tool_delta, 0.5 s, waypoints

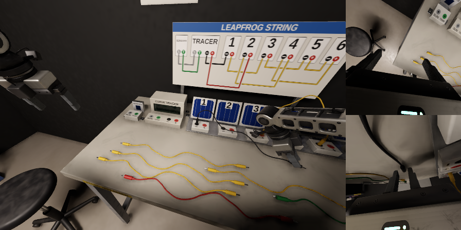R 470 415 261, 57 70 -43, 60 0 80, 25. L -390 220 343, 0 97 26, 100 0 0, 110. Base. Head 0 37. Camera 439, 0 60 80, 100 0 0

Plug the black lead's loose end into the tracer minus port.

R504501510500500500475 L500500500 B500500500
